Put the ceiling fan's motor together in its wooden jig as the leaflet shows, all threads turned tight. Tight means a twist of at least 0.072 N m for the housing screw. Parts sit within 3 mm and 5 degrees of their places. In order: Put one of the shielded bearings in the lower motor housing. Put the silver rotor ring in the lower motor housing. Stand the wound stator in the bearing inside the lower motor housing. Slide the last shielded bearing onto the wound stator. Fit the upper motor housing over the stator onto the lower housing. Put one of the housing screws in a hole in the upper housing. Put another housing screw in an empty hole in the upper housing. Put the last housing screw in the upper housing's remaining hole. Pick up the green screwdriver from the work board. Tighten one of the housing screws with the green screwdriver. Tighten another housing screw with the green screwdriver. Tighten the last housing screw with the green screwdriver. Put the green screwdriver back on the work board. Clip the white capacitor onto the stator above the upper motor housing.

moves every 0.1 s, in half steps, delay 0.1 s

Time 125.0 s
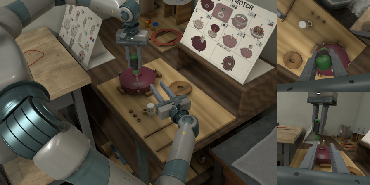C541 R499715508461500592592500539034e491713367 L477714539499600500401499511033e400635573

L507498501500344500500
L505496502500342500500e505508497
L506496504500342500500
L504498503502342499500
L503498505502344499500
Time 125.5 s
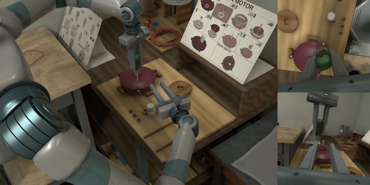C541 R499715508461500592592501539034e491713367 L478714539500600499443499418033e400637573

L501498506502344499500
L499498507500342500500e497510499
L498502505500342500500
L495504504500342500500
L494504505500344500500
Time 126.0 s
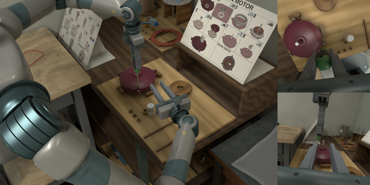C541 R499715508461500592592500539034e491713367 L479714541501600500546499411033e399639572

L493502503500346500500e496512500
L492504502500354500500e502506499
L494508501500394500500e502506499
L496512500e505510497
L497510499e507508497
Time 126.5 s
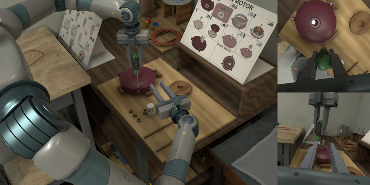C541 R499715508461500592592501539034e491713367 L478715542501600500600499491033e398641573

L498506496500492500500e507506497
Le505504497
hold
hold
L501502497500546500500
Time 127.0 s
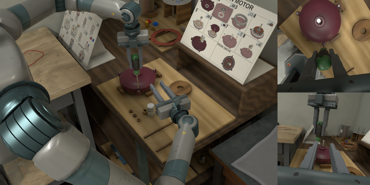C541 R499715508461500592592500539034e491713367 L477716542500600501600500502033e398642572

L503502496500592500500
L504502494500630500500
L505502493499648498500
L503502492499656498500
L502502490499658498500e508490498
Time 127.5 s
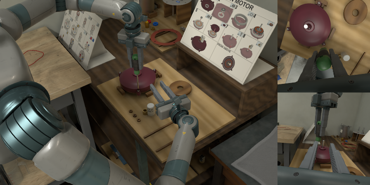C541 R499715508461500592592500539034e491713367 L478716541500600501585500448033e399641572

L501502488500660500500e508488498
L499502489500660500500e510490497
L497502488500660500500e510490497
L495502489498660501500
L493502490498660501500
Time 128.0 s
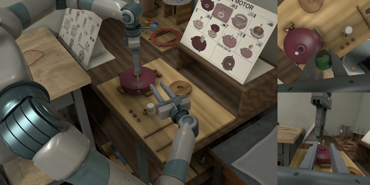C541 R499715508461500592592500539034e491713367 L479716540501600500494500400033e400639572

L492502493498660501500
L490502494500660500500
L490502494500660500500
L489502496500658500500e504488500
L490502498500656500500
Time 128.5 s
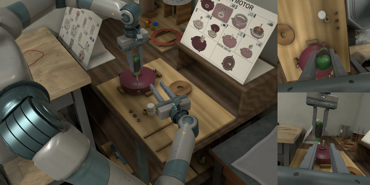C541 R499715508461500592592500539034e491713367 L477717539500600499409500459033e400637573

L489502501500654500500
L492502502500652500500
L493502503500652500500
L494502505500652500500e502494499
L496502506500652500500e502492499
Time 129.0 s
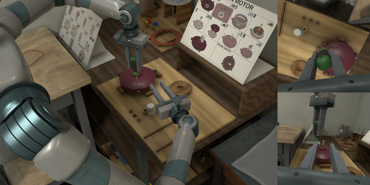C541 R499715508461500592592500539034e491714367 L476717539500600500419500559033e399635573

L496502506500652500500
L498496505500628500500
L499484503502584499500
L499478498500518500500
L497478495500448500500
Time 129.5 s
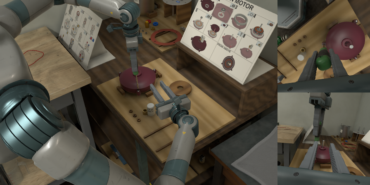C541 R499715508461500592592500539034e491713368 L475717541499600500493500600033e399634573

L498486492500396500500e508494498
L499494489500366500500
L502496490500356500500
L503496492500352500500
L503496492500350500500
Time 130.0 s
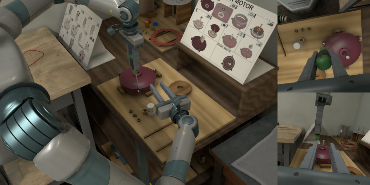C541 R499715508461500592592501539034e492714367 L476714540499600500441500580033e399633573

L504498494500350500500
L505498493500350500500
L507498497500348500500e509506496
L508498498500346500500
L506498499500344500500
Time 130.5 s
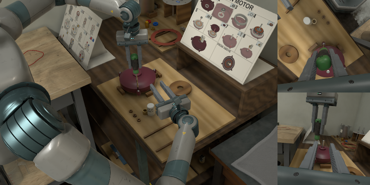C541 R499715508461500592592500539034e492714367 L477714539500600499400500490033e400635573

L504498500500342500500
L505498502500342500500
L504498505500342500500e505506497
L503498505500344500500
L503498505500344500500
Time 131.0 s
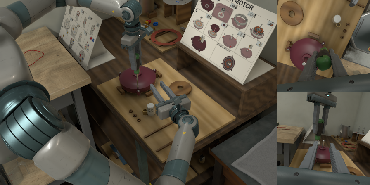C541 R499715508461500592592500539034e491713367 L478714539500600499462499407033e400636573

L499498507500342500500
L498500505500342500500
L494502505501342502500
L494502505501344502500e504508498
L493504503501346502500
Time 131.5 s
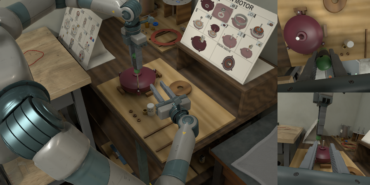C541 R499715508461500592592500539034e491713367 L478714541501600499564499423033e399639573

L493504503502354499500
L494508501502394499500
L496512500
L496512497
L498506496500492500500
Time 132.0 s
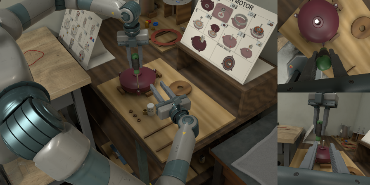C541 R499715508461500592592500539034e491713367 L477716542501600501600499496033e398641573

hold
hold
hold
L501502497500546500500
L505502496500592500500
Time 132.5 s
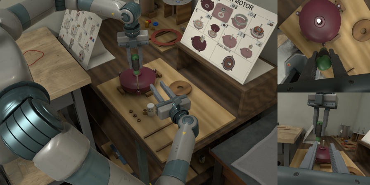C541 R499715508461500592592500539034e491713367 L477717542500600501600500502033e399641573

L506502495500630500500
L505502493500648500500e510490497
L503502492499656498500e508488498
L502502490499658498500
L499502489499658498500
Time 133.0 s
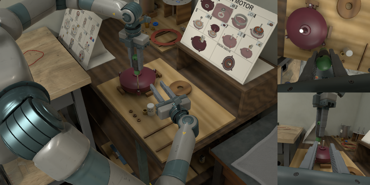C541 R499715508461500592592500539034e491713367 L478717541500600501579500439033e400639572

L499502489500658500500
L497502490498660501500
L495502489498660501500e510488497
L493502490500660500500
L491502491500660500500
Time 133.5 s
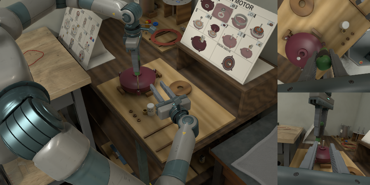C541 R499715508461500592592500539034e491713367 L478717540501600500473500404033e400637572

L490502494500660500500
L491502495500658500500
L490502498500656500500
L490502498500652500500e500494500
L491502500500630500500e504494498
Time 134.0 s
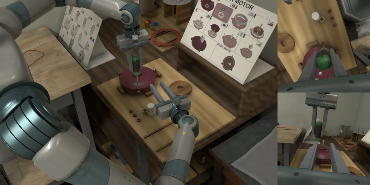C541 R499715508461500592592500539034e491713367 L477717539500600499402500479033e400636573

L493502499500598500500e506490499
Re504502503 L496502500500560500500
L497502499500532500500
hold
hold
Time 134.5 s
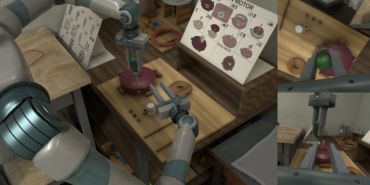C541 R499715508461500592592500539034e491713367 L476717539500600499408500540033e400633573

hold
hold
L497502499500538500500
L496502500500574500500
L495502503500602500500
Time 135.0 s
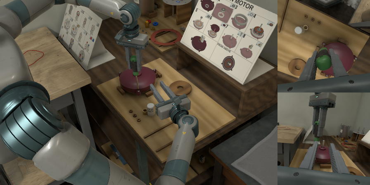C541 R499715508461500592592500539034e491713367 L476717539500600499411500546033e400633573

L495502503500610500500
L495502503500596500500
L496502502500576500500
L498502501500550500500
hold
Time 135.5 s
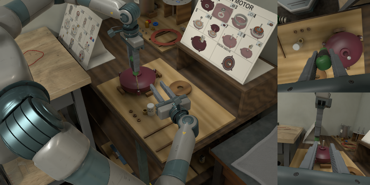C541 R499715508461500592592500539034e491713367 L476717540499600500451500587033e399633573

hold
hold
hold
hold
L497494499502502499500
L497484499502496499500
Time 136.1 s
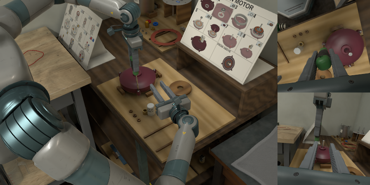C541 R499715508461500592592500539034e491713367 L476717540499600500465500594033e399633573

L496470502500482500500
L495456507500460500500
L487458515500426500500
L483466524500396500500
L479476530500372500500
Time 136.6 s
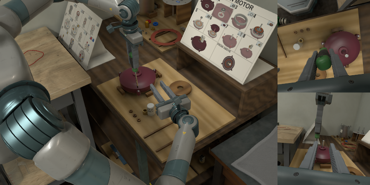C541 R499715508461500592592500539034e491713367 L475712541499600500448500586033e398630574

L478482533499358503500e473492509
L477486535499350503500
L477488535498348501500
L475492536500346500500
L477492535500346500500
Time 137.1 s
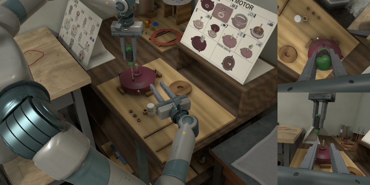C541 R499715508461500592592500539034e491713367 L471708548499600499402499518033e391629576

L477494535500346500500e466500508
L477494536500346500500e466496508
L477496535500346500500e470500506
L477496536500346500500e470498506
L478498537499346498500
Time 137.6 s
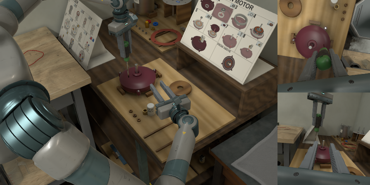C541 R499715508461500592592500539034e491713367 L466708556501600498445499416033e383629577

L476498538499346498500
L476500538502346499500
L476500538502346499500
L477500536502346499500e481502502
L477500535502346499500e481498502
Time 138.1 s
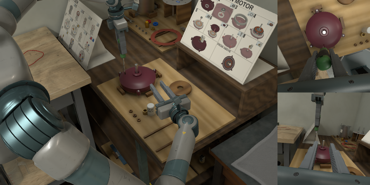C541 R499715508461500592592500539034e491713367 L462708564503600500547499412033e377630579

L475502536502346499500
L475504536500346500500
L474506537500346500500
L475508536501348502500
L476510534503356501500e496506500
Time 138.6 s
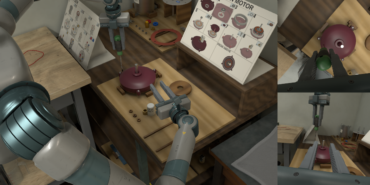C541 R499715508461500592592500539034e492713367 L457709572501600503600499498033e372631579

L478514528503370501500e496504500
L484516521503402501500
L488516512500434500500
L494510505500464500500
hold
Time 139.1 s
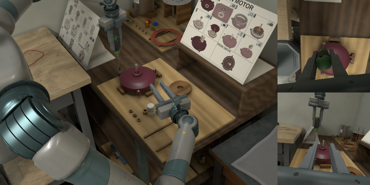C541 R499715508461500592592500539034e491713367 L454712578498600504573499569033e371632579

L499500498
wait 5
L500496496
hold
hold
L498498496
L498504496
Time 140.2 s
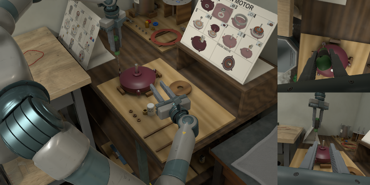C541 R499715508461500592592500539034e491713367 L453713578497600503565499576033e371632579

L498512496
L498518496500506500500
L501514497500544500500
L501508497502588499500
L501504497500624500500
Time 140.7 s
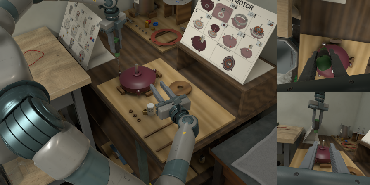C541 R499715508461500592592500539034e491713367 L453715578498600503569499572033e371633579

L501504497500640500500e494496501
L502504499500646500500
L501502497499648498500
L501502497499650498500
L500504496499650498500e496500500
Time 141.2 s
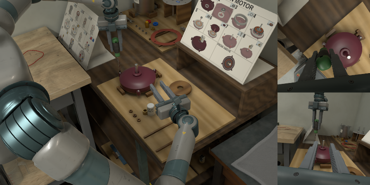C541 R498715508461500592592500539034e491713367 L454716578500600504600500500033e369633579

L502502495499650498500
L502502495499648498500
L501502493499648498500
L501502493499650498500e504498500
L499502494499650498500
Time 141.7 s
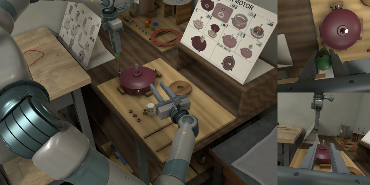C541 R499715508461500592592500539034e491713367 L454716578504600501543499410033e368633579

L499502494499650498500
L499502494499650498500
L499502494500648500500e515502499
L499502494500648500500
L497502495500650500500
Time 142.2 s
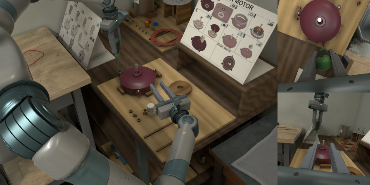C541 R498715508461500592592500539034e491713367 L454716578503600497445499416033e368632579

L496502495497650499500e515496499
L496502495497650499500
L496502495498648501500
L496502495500648500500
L496502497500650500500
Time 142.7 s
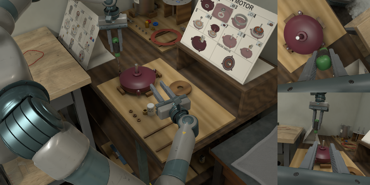C541 R499715508461500592592500539034e491713367 L454716577499600496400499503033e371631579

L496502497500650500500e515496499
L496502497500650500500
L497502499500642500500
L499502498500604500500
L499502498500560500500
